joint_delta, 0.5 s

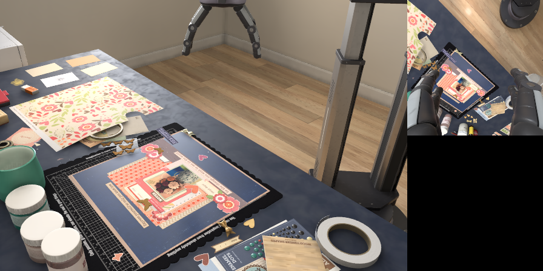R joints 52 125 125 0 -90 -142, 504 -572 241, 0 0 -100, 0 100 0, 126, tips 18 -74 147, 18 74 147, -18 74 147, -18 -74 147. Torso joints 897. Camera 1282 -530 517, -84 -9 -54, -10 99 0

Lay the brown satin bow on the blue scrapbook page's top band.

R483507507504503485482t500512500i500488500m500488500r500512500
